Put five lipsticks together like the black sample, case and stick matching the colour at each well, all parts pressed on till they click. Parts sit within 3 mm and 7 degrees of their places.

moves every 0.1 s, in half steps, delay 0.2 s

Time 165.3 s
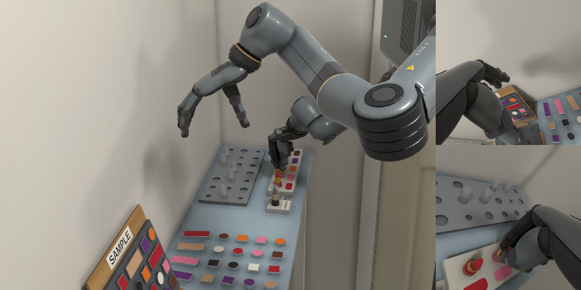C524 R535688628500600500455500589002t517537624i524554624m506557625r487541557e629614630 L492608520499600500600501505096t517513622i529394623m506393625r482393621e555577440

R502536503
R502536503
hold
hold
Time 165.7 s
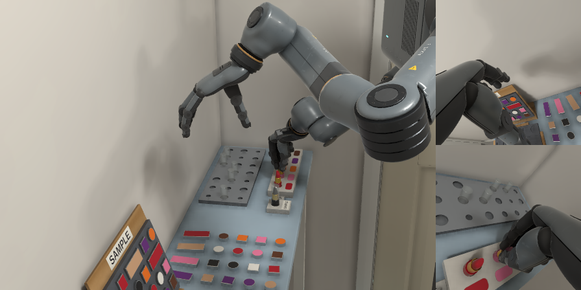C524 R535688628499600501455499589002t517536624i524553624m506557625r487542557e629614630 L493608520499600500600501505096t517513622i529394623m506393625r482393621e555577440

R503526501t501509497i500497499m500495498
R503518501t500501500i500501500m500500501
R503510501t500499500m500501500
R503502501t500499500i500502500m500502500e503496505
R503500501t500498500i500502500m500503500e501496506
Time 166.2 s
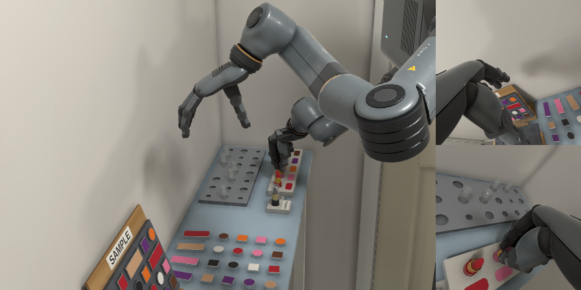C524 R535688628500600500455499589004t517535624i524554624m506557625r487542557e629615630 L492609520499600500600501505096t517513622i529394623m506393625r482393621e555578440

Rt500497500i500503500m500504500
R503506501t500494500i501508501m500506500r500499504
R501510502t500502500i500503501m500500499r500498510
R500508500t501510498i500498500m500495499r500499508
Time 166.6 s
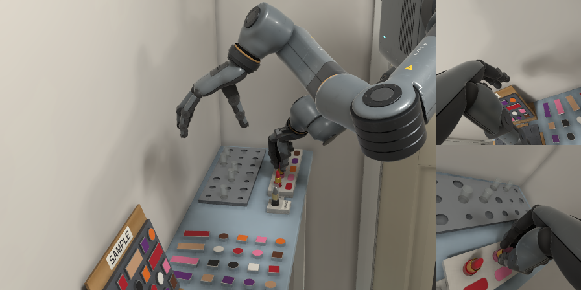C524 R535688628500600500455500589009t516533624i524556624m506560625r487542557e629614630 L492609521500600500600500505096t517513622i529394623m506393625r482393621e555578440

R500504500t502516496i499492498m500491498r500500502
R500502500t502518494i499490497m500492497r500500497
Rt502514495i499491497m500494497r500500497
R499500498t501511496i499493497m500496498r500500497
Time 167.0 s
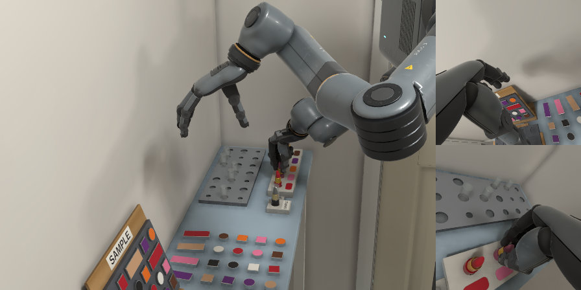C524 R535690629500600500455500589009t516534624i525560625m506559624r487541565e629614630 L492609521500600500600500505096t517513622i529394623m506393625r482393621e555577440

R499496498r500500497
R498490501i499493498
R500486500t502512497r500501497
R500490500
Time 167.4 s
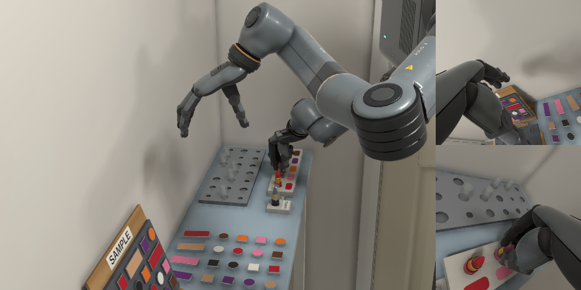C524 R535689628500600500455500589008t516535623i525559624m506558624r487541561e629614630 L492609521500600500600500505096t517513622i529394623m506393625r482393621e555577440

hold
Rr500501499
R500500500
Rt502509498i500494498m500497499
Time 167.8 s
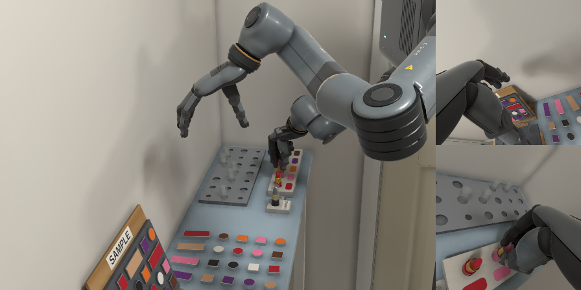C524 R535688629500600500455500589008t516535624i525560625m506559624r487541558e629614630 L492609521500600500600500505096t517513622i529394623m506393625r482393621e555577440

R500508500t501503499i500498499m500499499
R500516500t500499500i500501500m500501500r500499501
R500514500t500499500i500501500m500501500
R500508500t500499500i500502500m500502500
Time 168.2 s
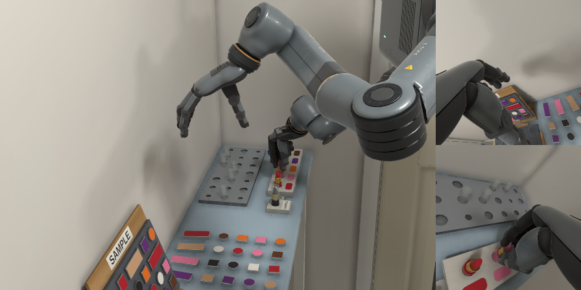C524 R535688629500600500455500589009t516534624i525560625m506559624r487542557e629614630 L492609521500600500600500505096t517513622i529394623m506393625r482393621e555577440

Rt500498500i500503500m500503500
Rt500494500i501505500m500506500r500500501
Ri500505500m500506501r500499504
R500496500t501499500i500501500m500501501r500499506
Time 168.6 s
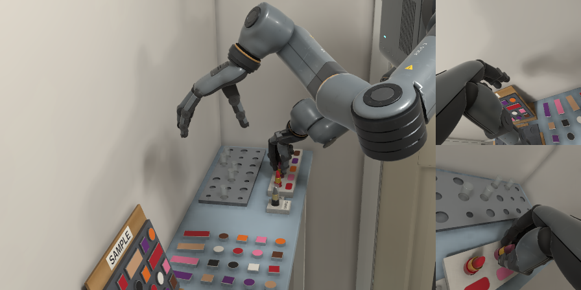C524 R535690629500600500455500589013t516532624i525562625m506561624r487541558e629615630 L492609521500600500600500505096t517513622i529394623m506393625r482393621e555577440

R500478500t501497500i500503500m500503500r500499506
R500460500r500500504
R500454500e510490508
R497458499r500500501e503494510
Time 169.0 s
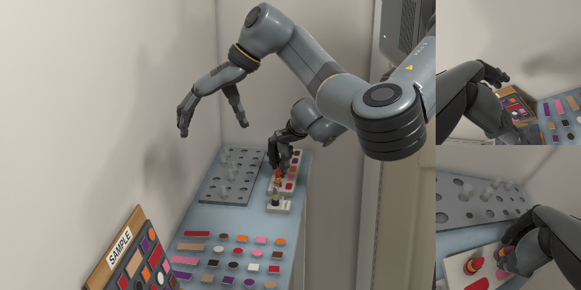C524 R535688629500600500455500589022t517528624i525566625m506566625r487540564e629614630 L492609521500600500600500505096t517513622i529394623m506393625r482393621e555577440

R475472501r500500501e482506506
R448488503e458520499
R420504506500500500500e429530498
R398512509e409534496
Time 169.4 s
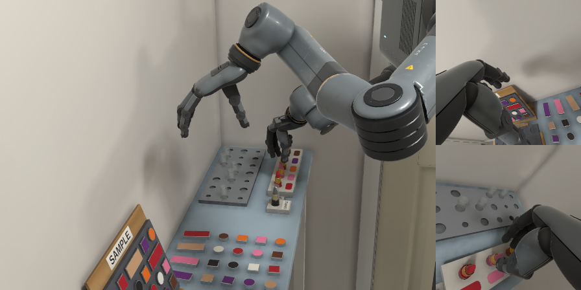C524 R533680629500600500455500589027t517525624i525569625m506569624r487540566e629614631 L492609521500600500600500505096t517513622i529394623m506393625r482393621e555577440

R391516508e399530494
R396518508e403522492
R417516505e420512491
R442512504
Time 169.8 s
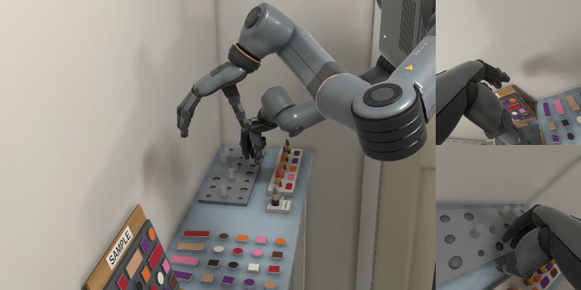C524 R513682630500600500455500589027t517525624i525569625m506569624r487540566e611620630 L492609521500600500600500505096t517513622i529394623m506393625r482393621e555577440

R472506503
hold
hold
hold
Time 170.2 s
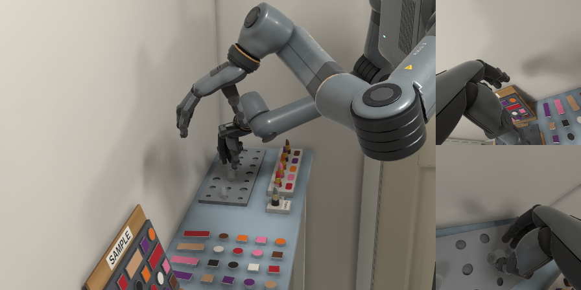C524 R499685630501600500455501589027t517525624i525569625m506569624r487540567e598622628 L492609521500600500600500505096t517513622i529394623m506393625r482393621e555577440

hold
R499500498e505510476
Re509518453
Re511518440
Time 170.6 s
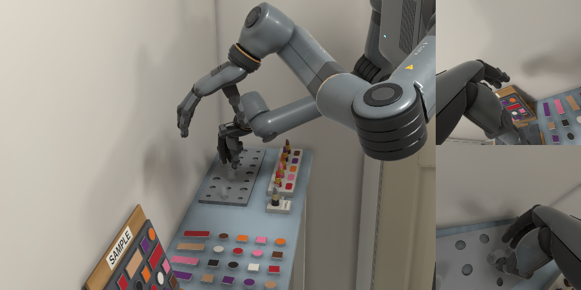C524 R499685630500600500455500589027t517525624i525569625m506569624r487540567e598622628 L492609521500600500600500505096t517513622i529394623m506393625r482393621e555577440

Re508514439
Re505512441
hold
hold
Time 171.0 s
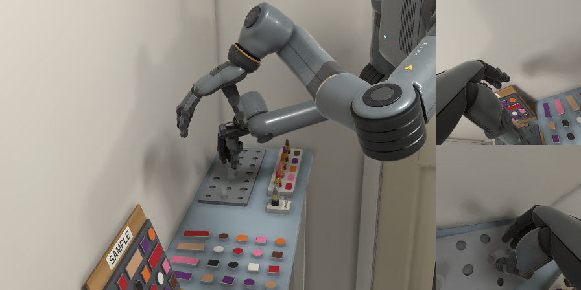C524 R499685630500600499455501589027t517525624i525569625m506569624r487540567e600626616 L492609521500600500600500505096t517513622i529394623m506393625r482393621e555577440

hold
hold
hold
R499514498e498498508
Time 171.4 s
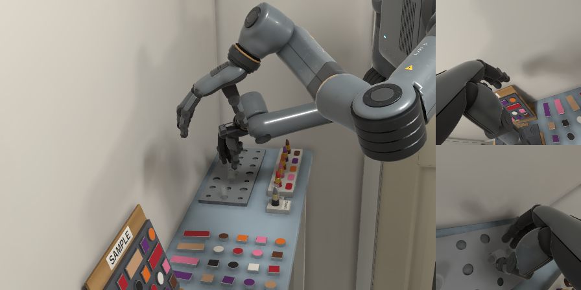C524 R499685630500600500455500589027t517525624i525569625m506569624r487540567e600626612 L492609521500600500600500505096t517513622i529394623m506393625r482393621e555578440

R499528498501500502500e495496519
R500532500e496496516
R501528502t500504500i500496500m500498500
R500520500t500506500i499494500m500495500
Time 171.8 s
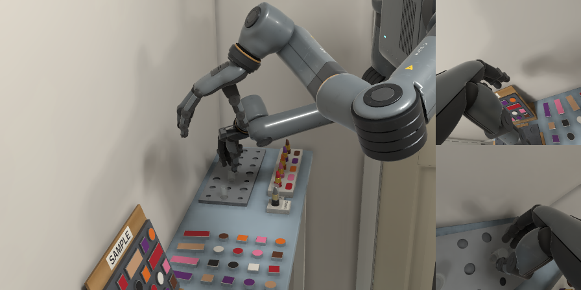C524 R499687630500600500455500589027t517525624i525569625m506569624r487540567e600626614 L492609520500600500600500505096t517513622i529394623m506393625r482393621e555577440

R502510499t500506500i499494500
Rt500506500i499494500m500495500
Rt500506499i499494499m500495500
Rt500500499i500499499m500498500
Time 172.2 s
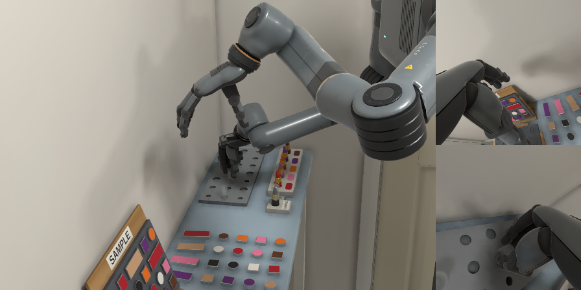C524 R499692630500600500455500589019t517529624i525564625m506565624r487540567e599626615 L492609521500600500600500505096t517513622i529394623m506393625r482393621e555577440

Rt501509497i500495498m500498498r500500499
R500498500t502519494i499491497m500494497r500500497
R499484498509500504500t504534485i499483494m500486493
R506468494516500507500t507546473i498475488m500478488r500500497
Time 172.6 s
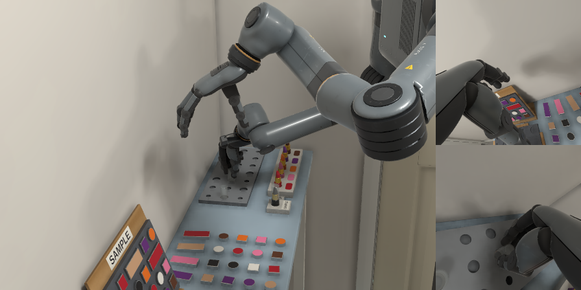C524 R499692630500600500455500589015t517530624i525561625m506562625r487540566e599626615 L492609521500600500600500505096t517513622i529394623m506393625r482393621e555577440

R539458479512500505500t508546472i498473487m500477487r500500497e547498500
R570452466r500500497e573492506
R585448459t509544473r500500497e582486505
R588450457r500500497e580482506
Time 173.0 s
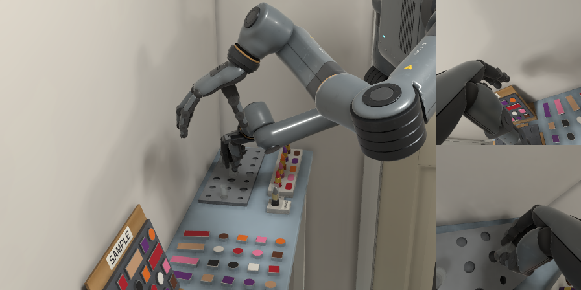C524 R502686628496600507455492589010t515535623i525561624m506562624r487540562e604626615 L492609521500600500600500505096t517513622i529394623m506393625r482393621e555577440

R587460455e580480502
R584472457m500476487r500501498e575478493
R566490466e558480492
R546506475
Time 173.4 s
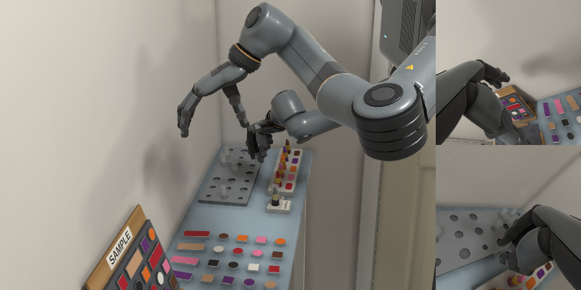C524 R519677621496600508455491589010t515535623i525561624m506563624r487540559e621622616 L492609521500600500600500505096t517513622i529394623m506393625r482393621e555578440

R525510487t510544473r500501499
hold
hold
hold
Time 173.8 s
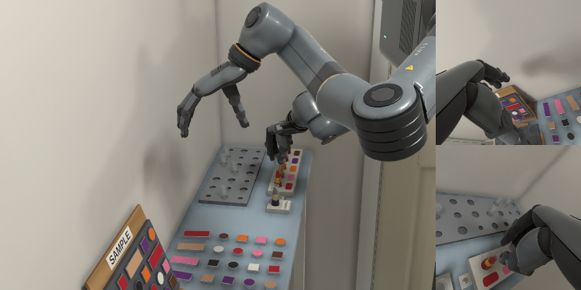C524 R532676615496600508455491589010t515535623i525561624m506562624r487542557e631619615 L492609520500600500600500505096t517513622i529394623m506393625r482393621e555577440

hold
R500518500
R500538500
R500538500
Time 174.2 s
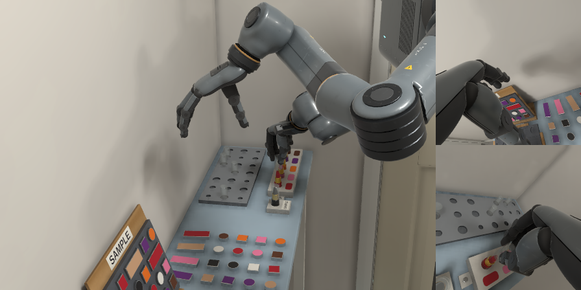C524 R532676615496600508455491589010t516535623i525561625m506562624r487542557e631619615 L492609521500600500600500505096t517513622i529394623m506393625r482393621e555577440

R500530500
R500526500
R501524502
R501520502
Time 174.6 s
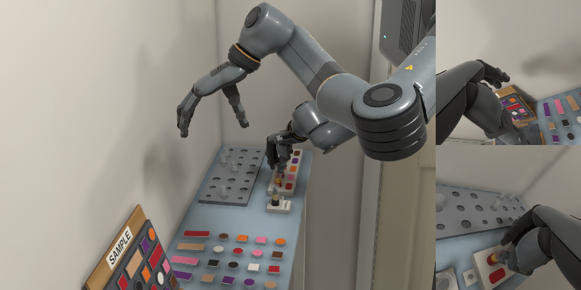C524 R532683615496600508455491589010t516535623i525561625m506562624r487542557e629619615 L492609521500600500600500505096t517513622i529394623m506393625r482393621e555577440

R502518503
R504518502
R504522502
R502526503
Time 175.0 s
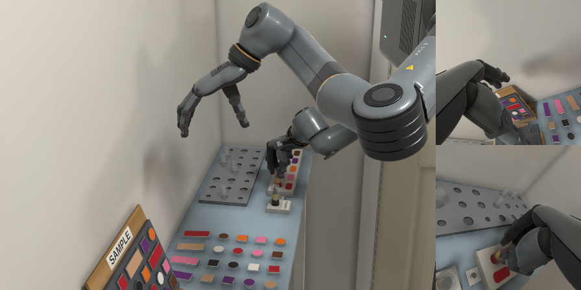C524 R532686615496600508455491589010t516535623i525561624m506562624r487542557e629620615 L492608520499600500600501505096t517513622i529394623m506393625r482393621e555577440

R502528503t508544472i498474488m500477488r500501500
R504528502
hold
hold
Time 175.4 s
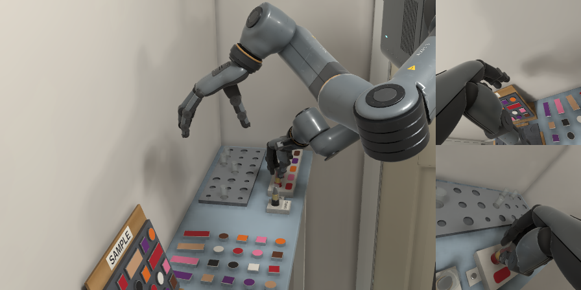C524 R532687615495600509455490589010t516536622i525561624m506563624r486542557e629620615 L493608520499600500600501505096t517513622i529394623m506393625r482393621e555577440

R502510503e499500505
R499492503e501498506
R498486504
R498482501
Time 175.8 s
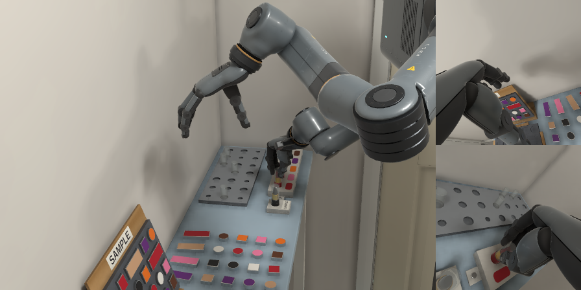C524 R532686615496600508455491589010t515536622i525561625m506563624r486543557e629620615 L492609520499600500600501505096t517513622i529394623m506393625r482393621e555578440

hold
R503494498
hold
hold
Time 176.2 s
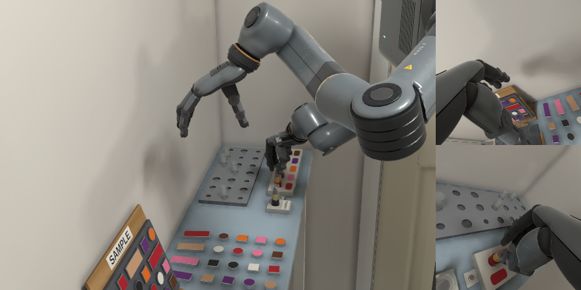C524 R532684615496600508455491589010t515536622i525561625m506564624r486543557e629619615 L492609521500600500600500505096t517513622i529394623m506393625r482393621e555577440

hold
hold
R500484500
R499466498
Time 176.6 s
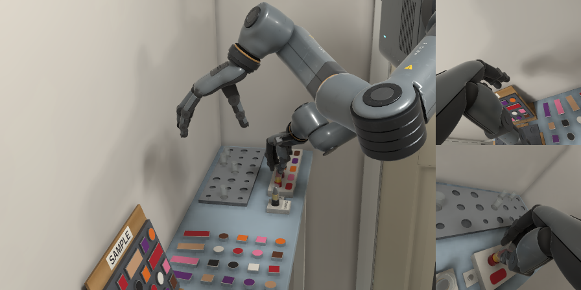C524 R532684615496600508455491589010t515536622i525561625m506564624r486543557e629619615 L492609521500600500600500505096t517513622i529394623m506393625r482393621e555577440

R502460499
R502462503
R507472528
R513484550
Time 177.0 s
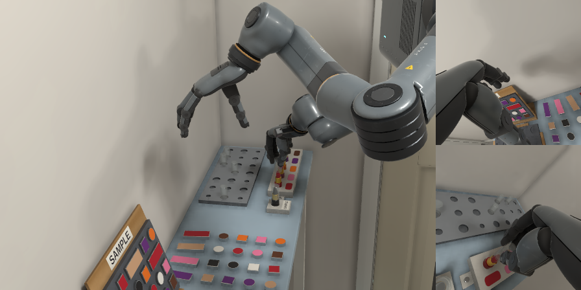C524 R532678615496600508455491589010t515536622i525561625m506564624r486543557e630619615 L492609520500600500600500505096t517513622i529394623m506393625r482393621e555577440

R516500558e520482530
R515510554e516484528
R509510532e509490516
hold
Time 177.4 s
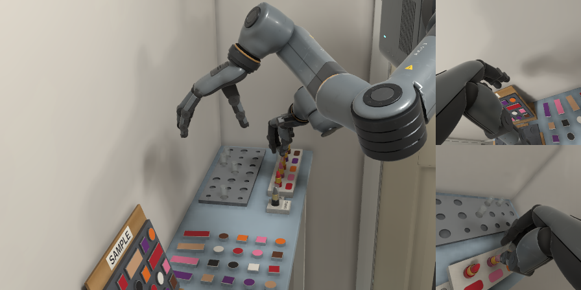C524 R534674624496600508455491589010t515536622i525561625m506564624r486543557e634616619 L492609521500600500600500505096t517513622i529394623m506393625r482393621e555577440

R500502500500502500500
hold
R500502500
R502520499
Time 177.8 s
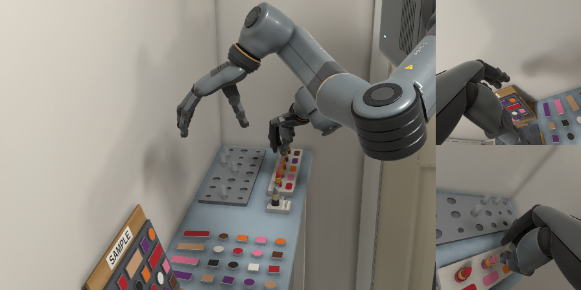C524 R535676628496600508456491589010t515536622i525561625m506564624r486543557e635615621 L492609521500600500600500505096t517513622i529394623m506393625r482393621e555577440

R501538497
R501538497
R499528498
R500524500
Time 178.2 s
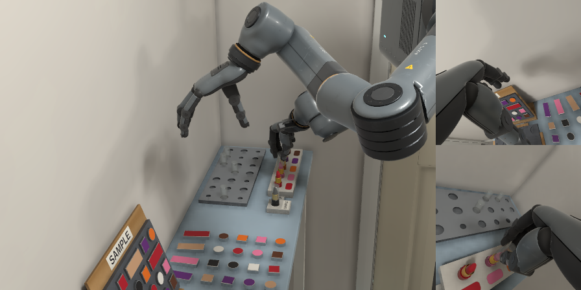C524 R535681628496600508456491589010t515536622i525561625m506564624r486543557e634615620 L492609521500600500600500505096t517513622i529394623m506393625r482393621e555577440

R500524500
R501522502
R501518502
R504520502500500500500
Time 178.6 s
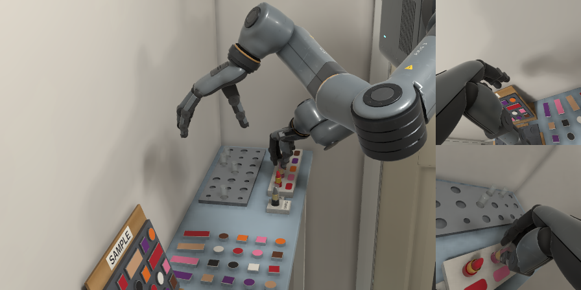C524 R535686628496600508456491589010t515536622i525561625m506564624r486543557e633616620 L492609521500600500600500505096t517513622i529394623m506393625r482393621e555577440

R505524504
R503528505
R503530505
hold
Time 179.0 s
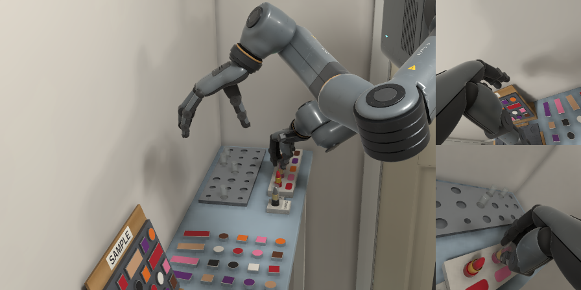C524 R535687628495599509456490589010t515536622i525561625m506564624r486543557e633616619 L493608520499600500600501505096t517513622i529394623m506393625r482393621e555577440

hold
R501510506e501500509
R501494506
R499488505
R499484503
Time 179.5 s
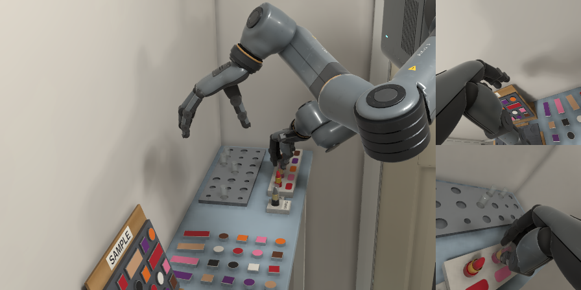C524 R535686628495599509456490589010t515536622i525561625m506564624r486543557e633616620 L493609520499600500600501505096t517513622i529394623m506393625r482393621e555578440

R502486499
hold
hold
hold
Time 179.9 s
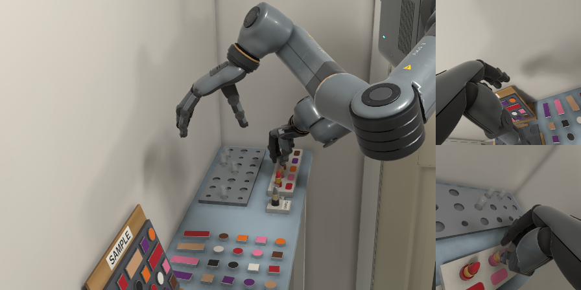C524 R535684628496600508456491589010t515536622i525561625m506564625r486543557e633616620 L492609521500600500600500505096t517513622i529394623m506393625r482393621e555578440

R498502501
hold
hold
R501500497
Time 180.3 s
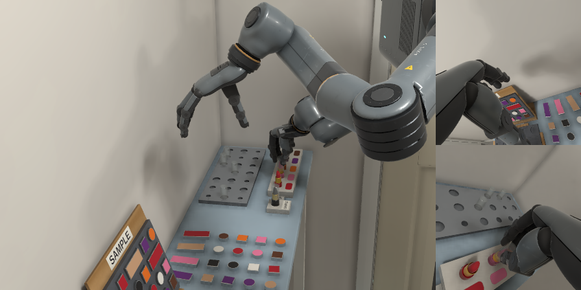C524 R535684628496600508456491589010t515536622i525561625m506564625r486543557e633616620 L492609521500600500600500505096t517513622i529394623m506393625r482393621e555578440

hold
hold
hold
R501484502
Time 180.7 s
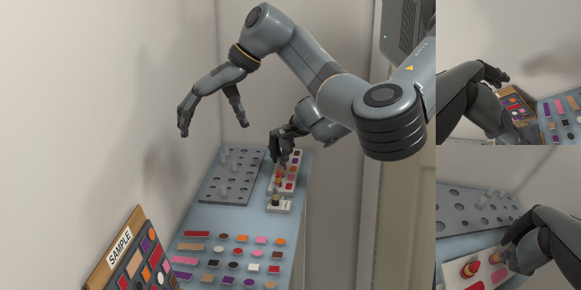C524 R535684628496600508456491589010t515536622i525561625m506564625r486543557e633616620 L492609520500600500600500505096t517513622i529394623m506393625r482393621e555578440

R500468500
R500460500 L502500499
R502462503
R509472527
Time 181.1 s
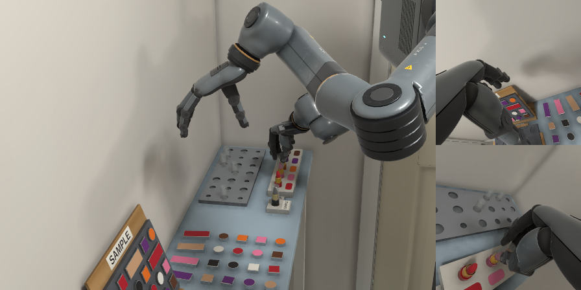C524 R535681628496600508456491589010t515536622i525561625m506564625r486543557e634616620 L492609521500600500600500505096t517513622i529394623m506393625r482393621e555578440

R513484550e517480525
R514500559e515480529
R514510555
R509510532
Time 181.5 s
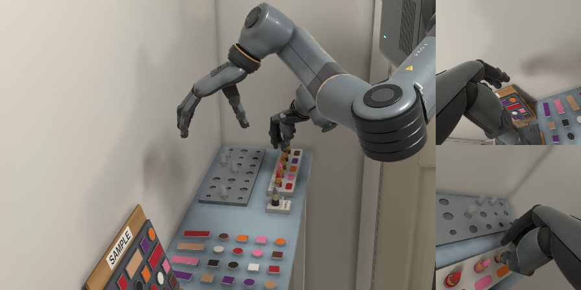C524 R536675632496600508456491589010t515536622i525561625m506564625r486543557e637613623 L492609520500600500600500505096t517513622i529394623m506393625r482393621e555577440

hold
R500500500
hold
R500504500
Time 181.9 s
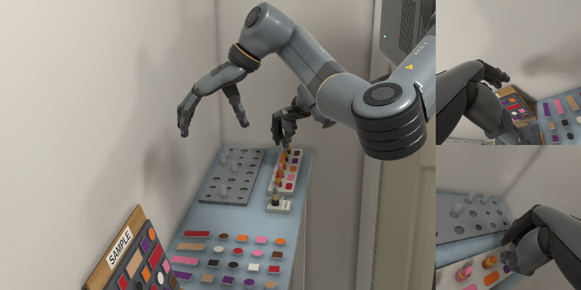C524 R538676641496600508456491589010t515536622i525561625m506564625r486543557e639611626 L492609521500600500600500505096t517513622i529394623m506393625r482393621e555577440

R501520502
R500536500
R499536498
R499528498
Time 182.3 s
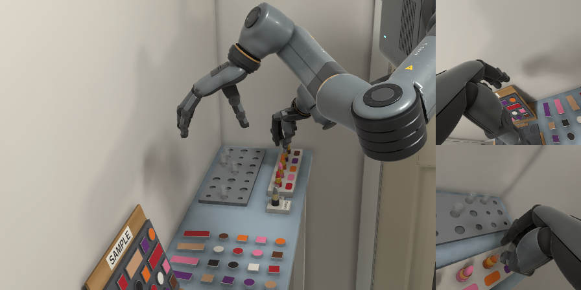C524 R538678641496600508456491589010t515536622i525561625m506564625r486543557e638611625 L492609521500600500600500505096t517513622i529394623m506393625r482393621e555577440

R499524498
R500524500
R501522502
R503518501
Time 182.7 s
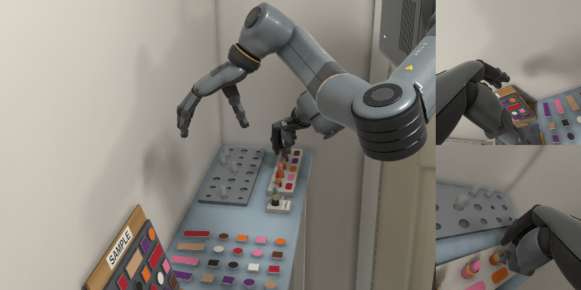C524 R538685641496600508456491589010t515536622i525561625m506564625r486543557e637613624 L492609521500600500600500505096t517513622i529394623m506393625r482393621e555577440

R503520501e497500506
R504526502
R504528502
R504530502
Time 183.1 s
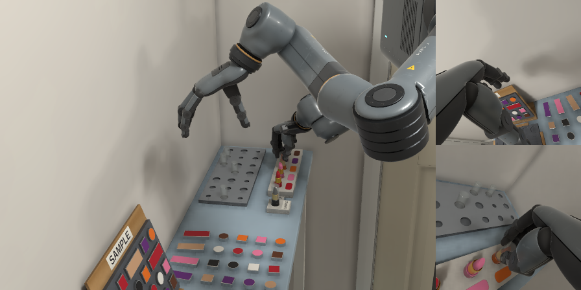C524 R538687641495599509456490589010t514537622i525561625m506564624r486543557e636613625 L492609520499600500600501505096t517513622i529394623m506393625r482393621e555577440

hold
R505530504
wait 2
R502512503
R500494504
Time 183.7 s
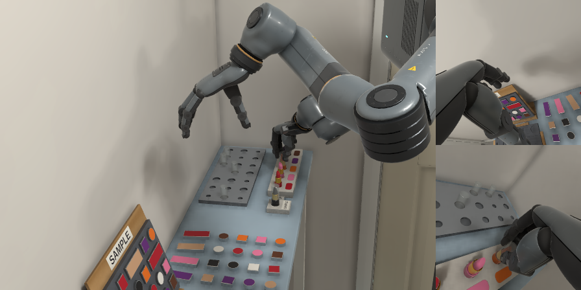C524 R538687641494599509456489589009t514537622i525561625m506564624r486543557e636613625 L493609520499600500600501505096t517513622i529394623m506393625r482393621e555577440

R498488504
R498484501
R502488499
R503494498
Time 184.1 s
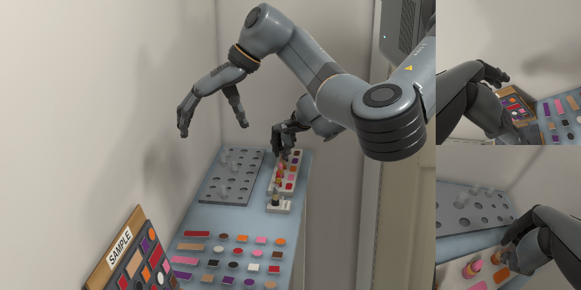C524 R537686641496600508456491589010t514537622i525561625m506564625r486543557e636613625 L492609521500600500600500505096t517513622i529394623m506393625r482393621e555578440

hold
hold
hold
hold
